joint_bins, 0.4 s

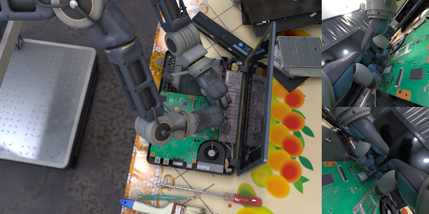R joints -11 80 -41 82 -39 -64 51, 871 -176 29, 37 18 -91, 83 39 41, 0, tips 17 37 67, 15 38 104, 5 37 62, -8 34 56. L joints 12 92 51 69 -62 -21 -12, 874 -152 31, 41 -43 -80, -54 59 -60, 0, tips 18 -37 67, 15 -40 104, 5 -37 62, -9 -34 56. Torso joints 549. Camera 790 -483 936, -8 33 -94, 99 16 -2

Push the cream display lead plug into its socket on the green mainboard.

128 128 128 128 128 128 128 0 128 128 128 128 128 128 128 128 128 128 128 128 128 129 128 127 127 128 129 0 128 128 128 128 128 128 128 128 128 128 128 128 128
